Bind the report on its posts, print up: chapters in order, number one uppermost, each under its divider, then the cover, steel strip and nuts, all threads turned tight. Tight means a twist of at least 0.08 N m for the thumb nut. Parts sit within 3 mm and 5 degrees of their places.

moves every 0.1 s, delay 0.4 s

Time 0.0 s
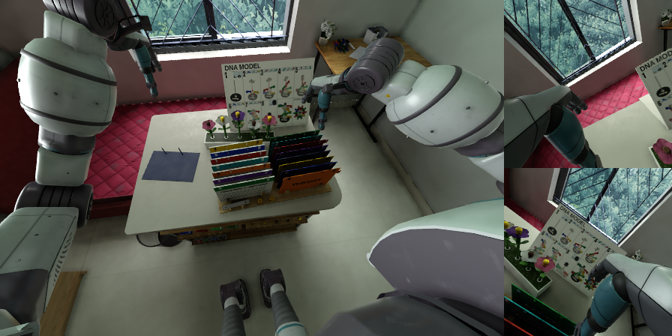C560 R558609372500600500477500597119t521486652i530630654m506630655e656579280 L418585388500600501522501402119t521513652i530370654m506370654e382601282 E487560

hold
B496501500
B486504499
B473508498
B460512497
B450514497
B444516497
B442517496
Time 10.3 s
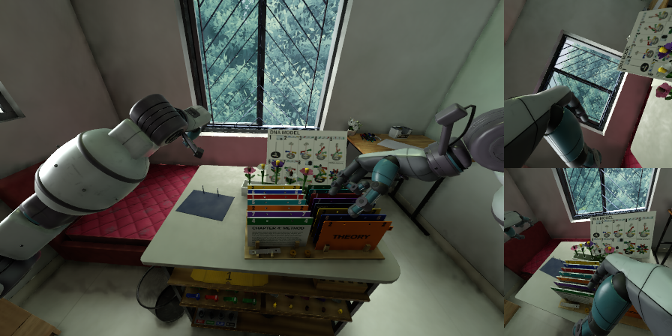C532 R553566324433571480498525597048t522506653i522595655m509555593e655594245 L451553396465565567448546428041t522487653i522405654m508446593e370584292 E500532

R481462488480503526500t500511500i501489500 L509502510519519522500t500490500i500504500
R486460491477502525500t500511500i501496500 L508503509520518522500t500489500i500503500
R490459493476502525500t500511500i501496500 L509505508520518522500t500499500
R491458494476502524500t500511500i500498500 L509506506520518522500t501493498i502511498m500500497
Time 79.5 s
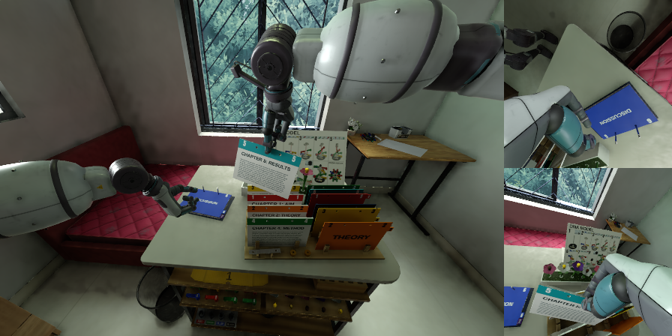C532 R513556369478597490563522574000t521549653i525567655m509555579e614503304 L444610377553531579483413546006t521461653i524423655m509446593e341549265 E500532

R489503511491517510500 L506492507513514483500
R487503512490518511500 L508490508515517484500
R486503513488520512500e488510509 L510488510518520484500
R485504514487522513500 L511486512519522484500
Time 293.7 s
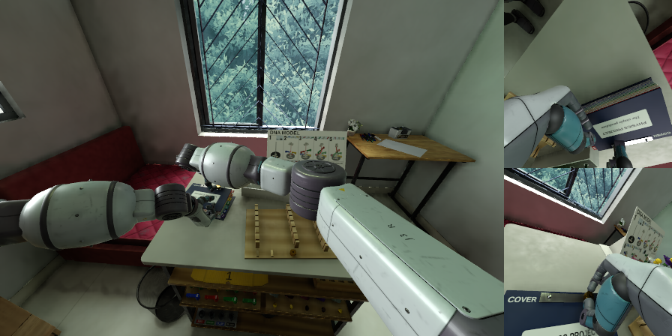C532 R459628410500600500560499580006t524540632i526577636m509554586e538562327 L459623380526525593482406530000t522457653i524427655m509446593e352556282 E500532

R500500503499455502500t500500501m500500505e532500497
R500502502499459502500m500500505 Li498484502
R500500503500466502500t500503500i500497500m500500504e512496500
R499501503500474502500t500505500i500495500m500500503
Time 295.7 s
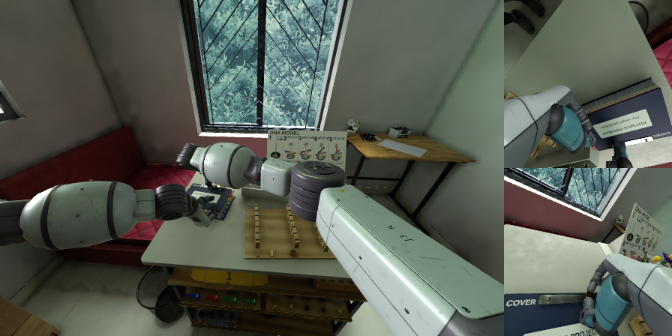C532 R459629410499600500573501568003t525542633i527575635m509554580e538563326 L460623380526525593481406530000t522457653i524428655m509446593e352556282 E500532

R500501500500500500500
hold
Ri501494497
Rt499502499i500497498
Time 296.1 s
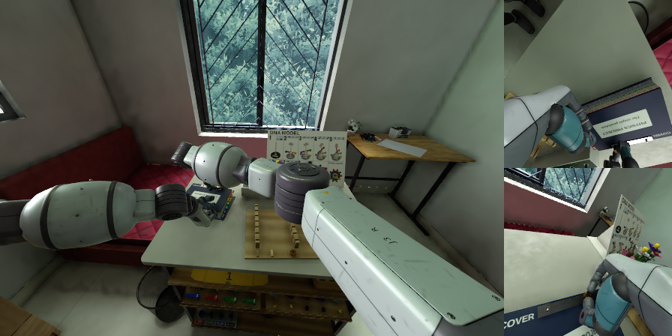C532 R459629409500600500582500557003t525542633i527575635m509556578e529563325 L459623380526525593482406530000t522457653i524427655m509446593e352556282 E500532

R500502500500500500500t500500499i500499500
R500502500500495500500t500499500i500501500
R500502501499484500500
R500501502499470500500t500499500i500501500e541494507
R501501503500457500500t500498500i500501500
R501502503499450501500t500497500i500502499e563493505
R501502503499447501500t500497500
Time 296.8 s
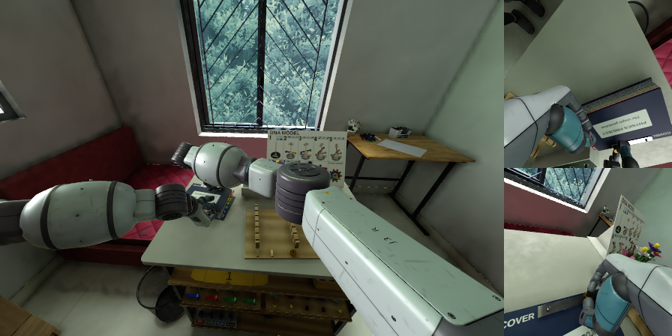C532 R459629409500600500579500561005t525541633i527577636m509556578e533563326 L460623380526525593481406530000t522457653i524427655m509446593e352556282 E500532

R500501503499449501500t500499500i500501500e551498499
R500502502499452501500m500499506
R500501503499456502500t499500500m500498509e532500497
R500501503499460502500t499500501m500498509 Li498485502
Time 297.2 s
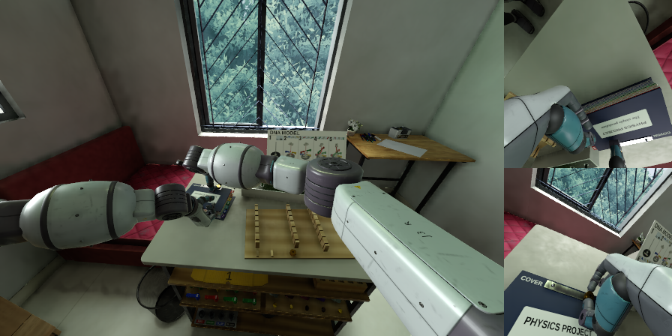C532 R459629410501600500535500594008t525539633i527578635m509556578e550561328 L459623380526525593482406530000t522457653i524427655m509446593e352556282 E500532

R500500503500466502500t499503501i500497500m500500509e512496500
R499501502500474502500t499504500i500495500
R500500503500486501500t500501499i500498499
R500502502499502501500t501507496i501493496m500500498
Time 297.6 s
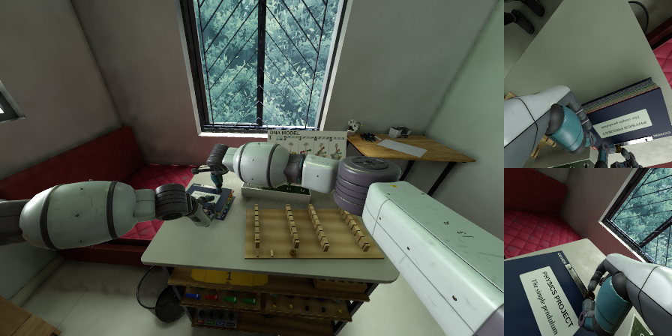C532 R459629410502600500465501594009t525538633i527579635m509554584e567560327 L459623380526525593482406530000t522457653i524427655m509446593e352556282 E500532

R500502501499518501500t502515493i503486493m500499496e497502501
R500502500500530500500t502520490i503482490e494507500
R500501500500537500500t502519491i503483491m500500496
R500501500500542500500m500500496
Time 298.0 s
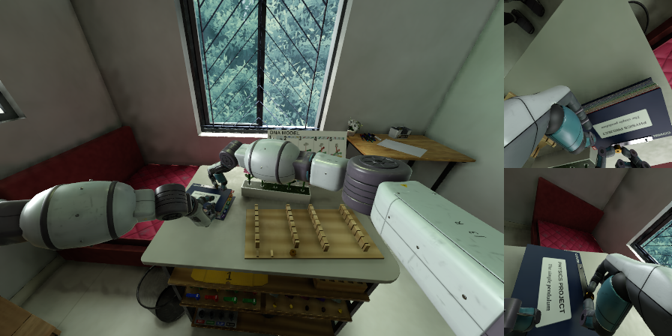C532 R459629411501600501432500574005t524540633i527576635m509554593e570560327 L459623380526525593482406530000t522457653i524427655m509446593e352556282 E500532

R500501500500546499500t502517492i503484492m500500496e468500502
R499501499501549499500t502515493i503486493m500500496
R499501499501551499500t502513494i503487494m500500496e446501501
R499502499500552499500t501511495i502489495m500500496
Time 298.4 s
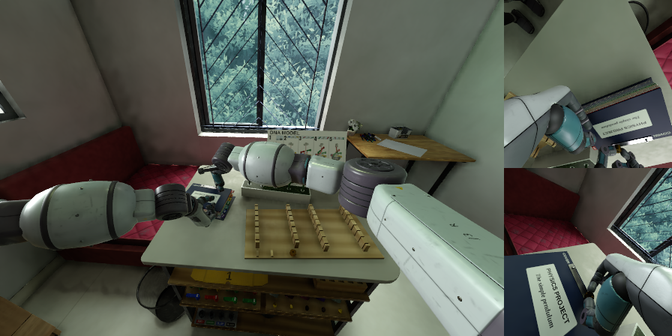C532 R459628410500600500466500594002t524542632i527575634m509553588e568562327 L459623380526525593482406530000t522457653i524427655m509446593e352556282 E500532

R499502499500547498500t501506497i500494497m500500499
R499502499499537498500t500501500i499500500m500500502e447501493
R499501499499519498500t500499500i500501500m500500503
R500501500500496498500
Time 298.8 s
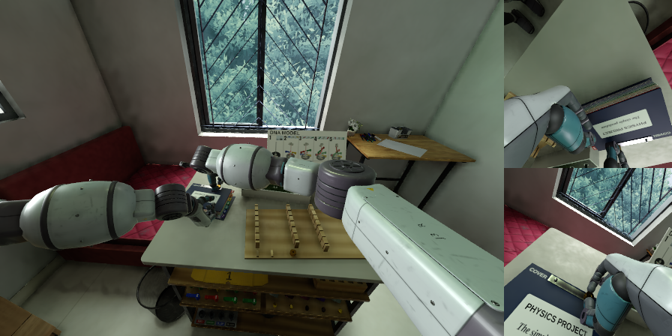C532 R459629410498600500537500593002t524542633i528575635m509554583e551563328 L459623380526525594482406530000t522457653i524427655m509446593e352556282 E500532

R501502502500475499500t500498500i500500499
R502502503500459500500i500500499e553496507
R501501503500451500500t500497500i500502500
R501501502499448501500e559494503
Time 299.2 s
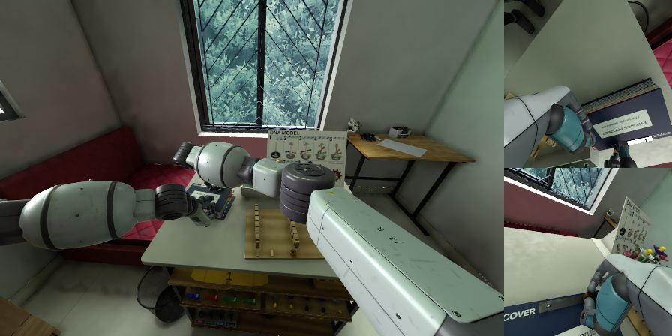C532 R459629409499600500579501562003t524541633i527577635m509553583e532564325 L460623380526525593481406530000t522457653i524427655m509446593e352556282 E500532

R500502503499449501500
R500502503499452501500m500500504
R500501503499455501500m500500506e532500497
R500501503499458502500i499500500m500501506
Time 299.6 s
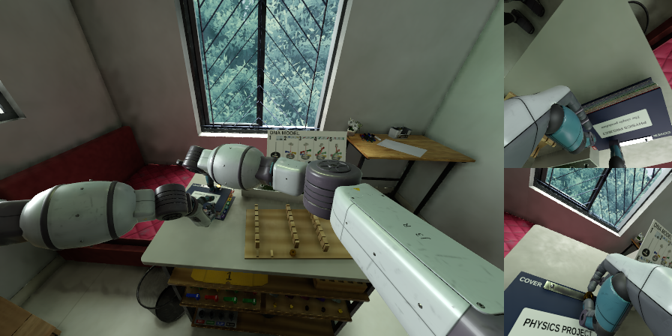C532 R459629410501600501536499593007t524539633i527578635m509554584e550563328 L459623380526525593482406530000t522457653i524427655m509446593e352556282 E500532

R500501503499465502500t500504500i500497500m500501505e514496499
R500502502499474502500t500501500i500499500
R500500503500486502500t501508497i501493497m500500499
R500501502500502501500t501515493i502486493m500500496
